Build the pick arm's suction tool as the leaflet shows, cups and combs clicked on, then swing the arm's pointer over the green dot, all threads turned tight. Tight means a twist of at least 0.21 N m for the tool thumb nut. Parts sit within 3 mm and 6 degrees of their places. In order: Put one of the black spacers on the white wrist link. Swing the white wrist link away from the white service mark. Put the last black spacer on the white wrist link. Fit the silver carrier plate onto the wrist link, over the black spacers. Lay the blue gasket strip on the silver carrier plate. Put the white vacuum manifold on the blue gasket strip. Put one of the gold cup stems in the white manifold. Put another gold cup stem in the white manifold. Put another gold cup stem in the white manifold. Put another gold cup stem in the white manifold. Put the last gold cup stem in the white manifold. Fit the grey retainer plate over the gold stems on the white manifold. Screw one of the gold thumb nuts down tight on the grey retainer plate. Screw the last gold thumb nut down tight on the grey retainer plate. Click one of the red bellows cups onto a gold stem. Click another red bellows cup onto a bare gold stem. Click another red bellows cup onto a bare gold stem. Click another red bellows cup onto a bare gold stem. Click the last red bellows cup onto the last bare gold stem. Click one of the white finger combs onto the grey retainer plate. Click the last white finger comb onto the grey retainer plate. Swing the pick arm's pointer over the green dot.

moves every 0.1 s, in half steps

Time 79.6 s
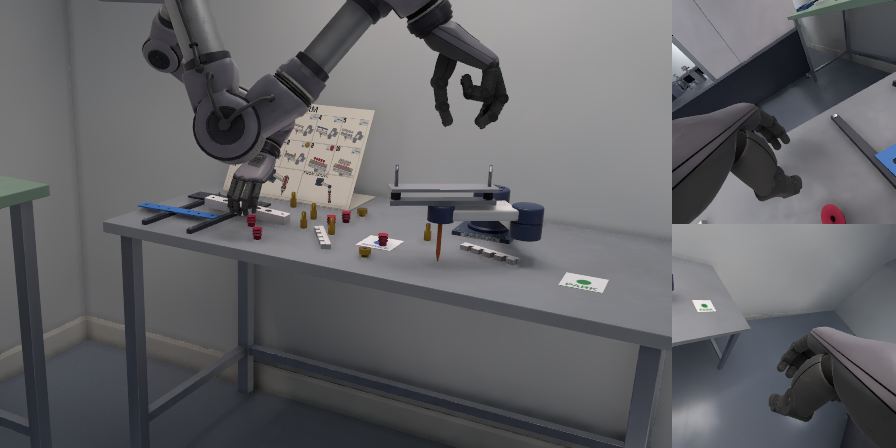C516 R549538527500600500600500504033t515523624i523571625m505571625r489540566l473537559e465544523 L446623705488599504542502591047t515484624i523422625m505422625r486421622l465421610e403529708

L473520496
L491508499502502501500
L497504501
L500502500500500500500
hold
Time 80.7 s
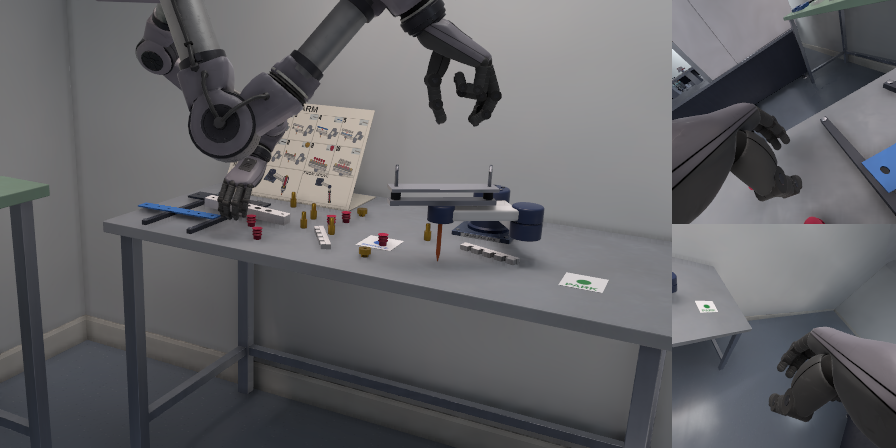C516 R545537530501600500600499504033t515523624i523571625m505571625r489540566l473537559e463544525 L440625708488599504542501591047t515484624i523422625m505422625r486421622l465421610e399530709

B467533502
B461539502
B458542502
B457542501
B460539501
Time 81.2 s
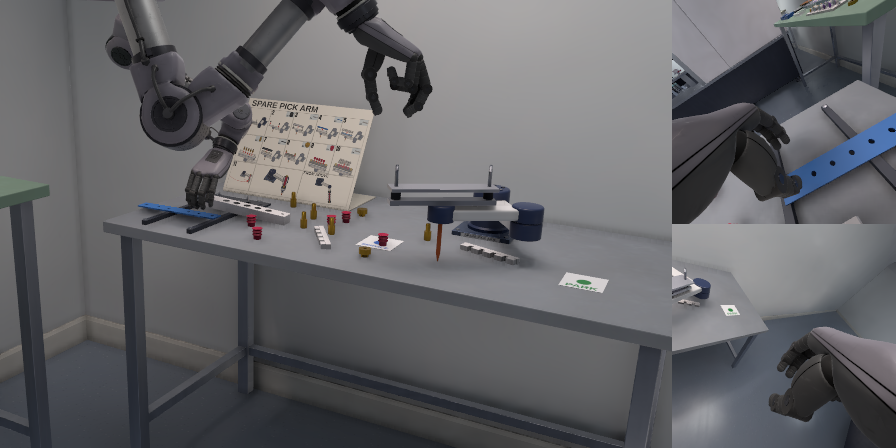C516 R522538552500600500600500505033t515523624i523571625m505571625r489540566l473537559e441544545 L416625729488599504542501591047t515484624i523422625m505422625r486421622l465421610e376530728

B464535502
B472527502
B482518501
B492509500
hold
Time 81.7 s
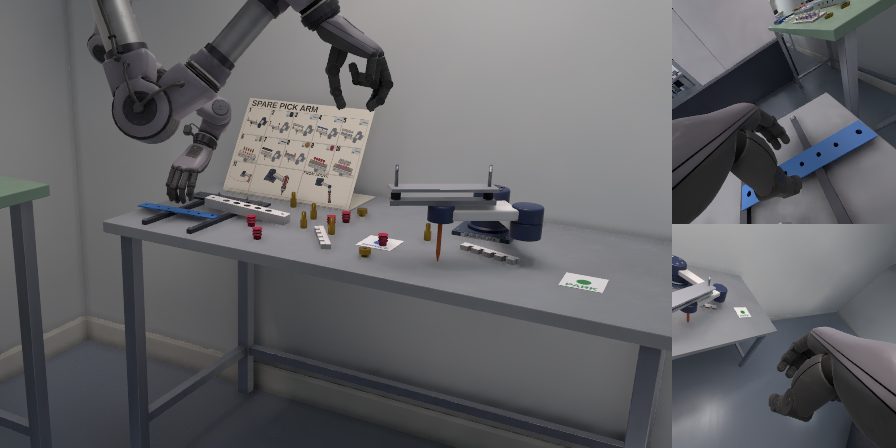C516 R510538563500600500600500505033t515523624i523571625m505571625r489540566l473537559e427545558 L403625739488599504541501591047t515484624i523422625m505422625r486421622l465421610e362530740

L505500496
hold
hold
hold
hold
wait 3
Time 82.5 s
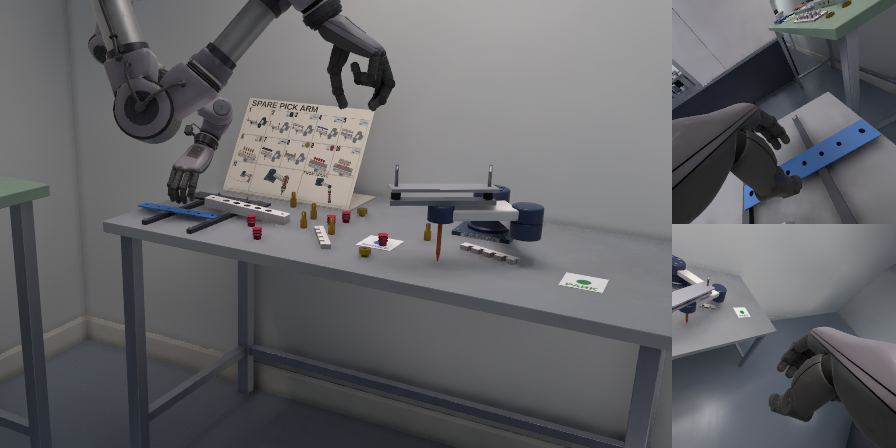C516 R511538562500600500600499505033t515523624i523571625m505571625r489540566l473537559e428544557 L404625739488599504541501591047t515484624i523422625m505422625r486421622l465421610e362530740

hold
hold
L497514501
L494530503502500501500
L495540501
L497540501502502501500
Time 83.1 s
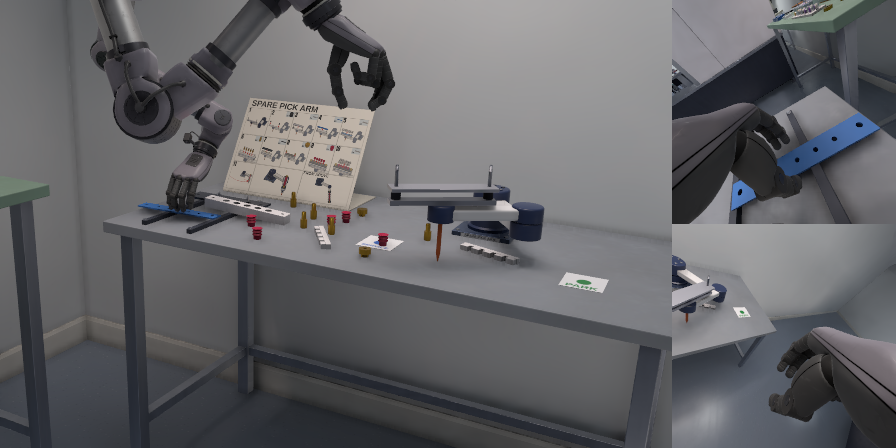C516 R511538562500600500600499505033t515523624i523571625m505571625r489540566l473537559e428544557 L403632739488599505541501591047t515484624i523422625m505422625r486421622l465421610e364534736

L497534501
L498524499
L500514500
L499506502
hold
hold
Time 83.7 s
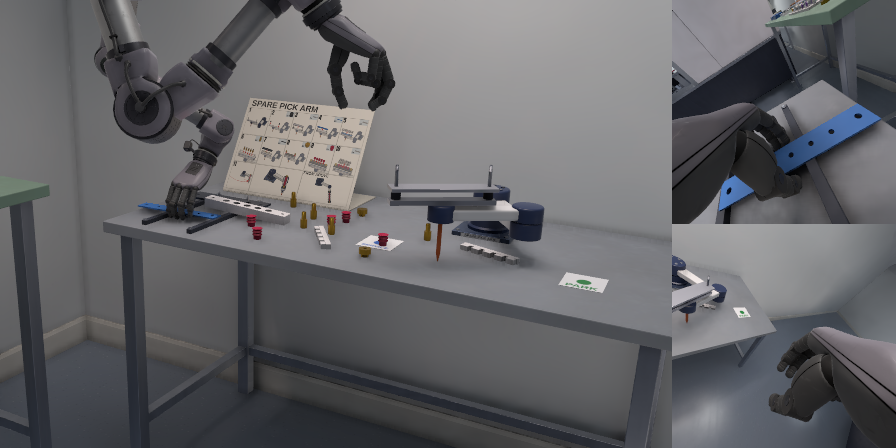C516 R511538562501600500600499505033t515523624i523571625m505571625r489540566l473537559e428544557 L403636739487599505542501591047t515484624i523422625m505422625r486421622l465421610e367537733

L499498502
L499492502t500498500i500502500m500501501r500502500l500501500
L500492500t500495500i500505500m500504500r500505500l501504500
Lt500492500i499508500m500508500r501508500l502507500
Lt500490500i499510500m500510500r501510500l502510500
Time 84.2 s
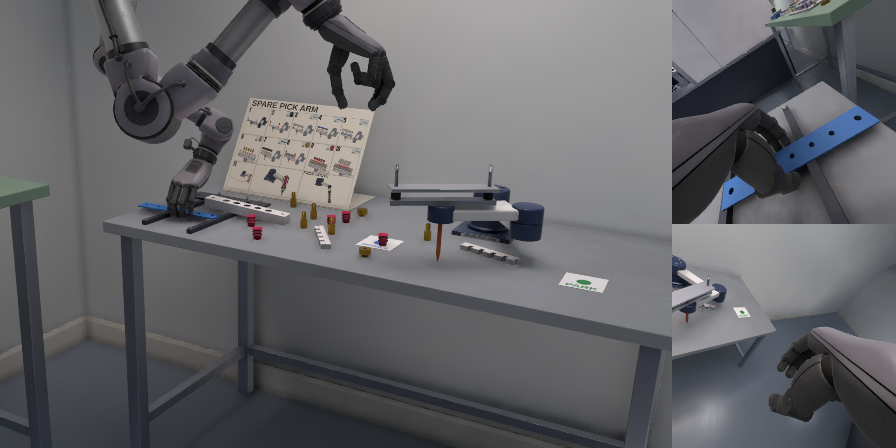C516 R511538562500600500600500505033t515523624i523571625m505571625r489540566l473537559e428544557 L403635739487599505542500591039t515480624i523427625m505425625r487426622l466425610e366537733

Lt500494500i500504500r500505500l501507500
Lt500493498i500503499m500500499r500504500
Lt502479494i499509497m500502498r500503499
Lt503468488i499515495m500506497r500504499
Li499516495r500505499
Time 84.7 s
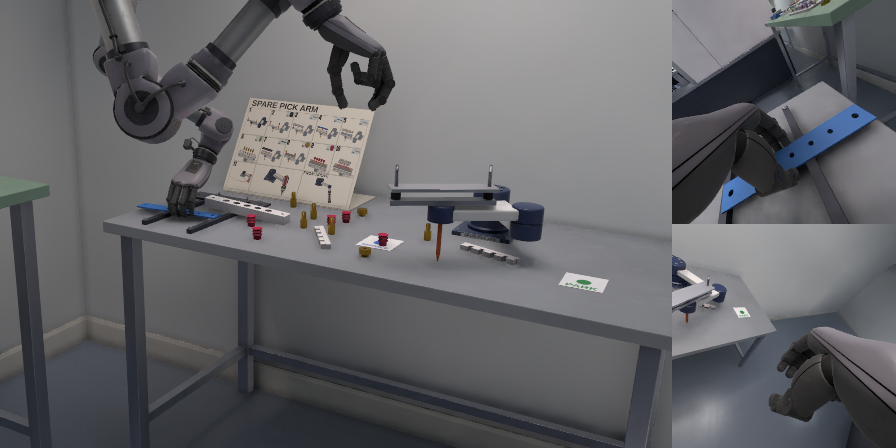C516 R511538562500600500600499505033t515523624i523571625m505571625r489540566l473537559e428544557 L403635739487599505542500591030t516474623i523429625m505429625r487430622l467432610e366537733

Lt503469489i498519495m500509497l500502500
Lm500510497
Lt502470489
Ll500501500
L500498500
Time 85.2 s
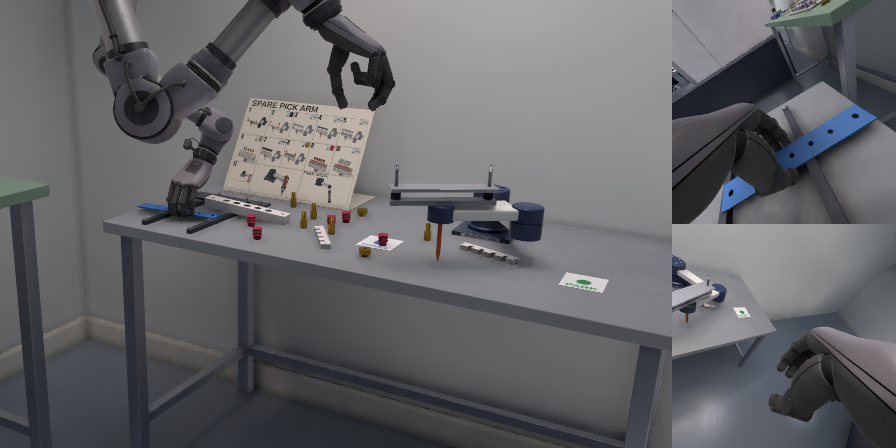C516 R511538562500600500600499505033t515523624i523571625m505571625r489540566l473537559e428544557 L403635739487599505542500591030t515475624i523430625m505430625r487430622l468433610e366537733

L499488502
L502476501
L504474500
L513474498500498500500
L543464490500492500500
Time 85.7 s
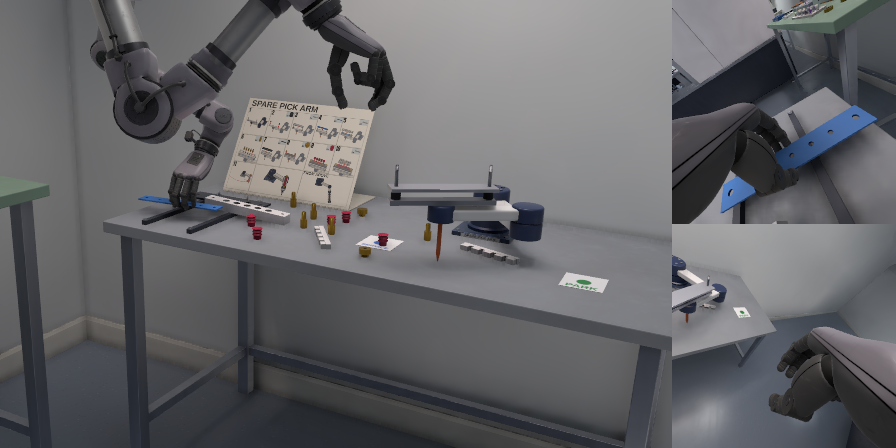C516 R511538562500600501600499505033t515523624i523571625m505571625r489540566l473537559e428544557 L404630739487599505542500591030t515475624i523430625m505430625r487430622l468434610e364533737

L575452483500486500500
L592450482498482499500
L593452480497482501500
L594454478499484502500
L596456477500484500500
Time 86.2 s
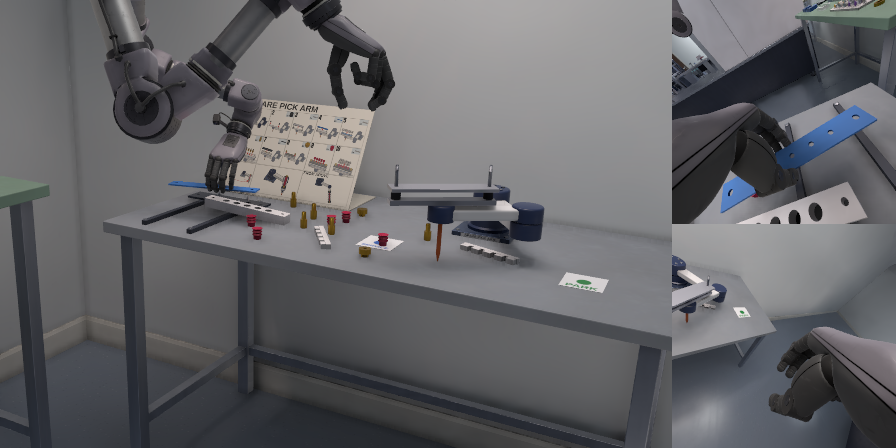C516 R511538562501600500600499505033t515523624i523571625m505571625r489540566l473537559e428545557 L430615733486599503526501596030t515475624i523430625m505430625r487430622l468434610e374535740

L596456477500482500500t503469489m500508498r500506498
L595458479497482501500
L598458478498482499500
L596458477500482500500
L596458477500482500500
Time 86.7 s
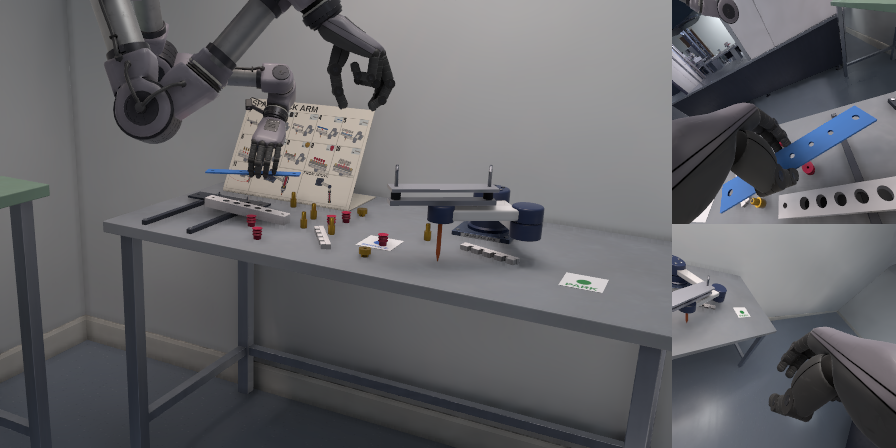C516 R511538562501600500600499505033t515523624i523571625m505571625r489540566l473537559e428545558 L456604727486599500509502600030t515475624i523430625m505430625r487430622l468434610e390540736

L599458477500482500500
L598458478498482499500
L595458479498482499500
L598458478500482500500
L599460477500482500500
